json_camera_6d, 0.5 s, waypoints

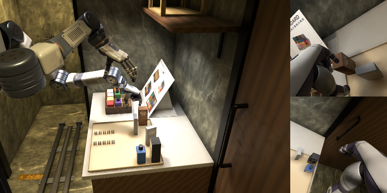R -101 -79 846, -1 88 47, 100 5 -6, 96, tips 15 -12 123, 21 106 124, 4 106 125, -13 107 122, -28 104 102. L -66 50 1217, 0 88 48, -93 18 -33, 40, tips 15 -9 125, 15 -85 126, 6 -43 74, -10 -40 66, -21 -39 59. Base. Camera 772, 1 -88 -47
{"right": {"position": [-0.101, -0.079, 0.846], "rotation": [0.075, -0.463, 0.883, 0.997, 0.048, -0.060], "gripper": 0.096, "thumb": [0.015, -0.012, 0.123], "index": [0.021, 0.106, 0.124], "middle": [0.004, 0.106, 0.125], "ring": [-0.013, 0.107, 0.122], "little": [-0.028, 0.104, 0.102]}, "left": {"position": [-0.066, 0.050, 1.217], "rotation": [0.371, 0.447, -0.814, -0.928, 0.175, -0.328], "gripper": 0.040, "thumb": [0.015, -0.009, 0.125], "index": [0.015, -0.085, 0.126], "middle": [0.006, -0.043, 0.074], "ring": [-0.010, -0.040, 0.066], "little": [-0.021, -0.039, 0.059]}, "base": [0.000, 0.000, 0.000]}

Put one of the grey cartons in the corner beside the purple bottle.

{"right": {"position": [-0.101, -0.079, 0.846], "rotation": [0.075, -0.464, 0.883, 0.997, 0.047, -0.060], "gripper": 0.096, "thumb": [0.015, -0.012, 0.123], "index": [0.021, 0.106, 0.124], "middle": [0.004, 0.106, 0.125], "ring": [-0.013, 0.107, 0.122], "little": [-0.028, 0.104, 0.102]}, "left": {"position": [-0.057, 0.087, 1.179], "rotation": [0.204, 0.458, -0.865, -0.979, 0.089, -0.183], "gripper": 0.040, "thumb": [0.014, -0.008, 0.125], "index": [0.015, -0.085, 0.126], "middle": [0.006, -0.044, 0.073], "ring": [-0.010, -0.040, 0.066], "little": [-0.021, -0.039, 0.059]}, "base": [0.000, 0.000, 0.000]}
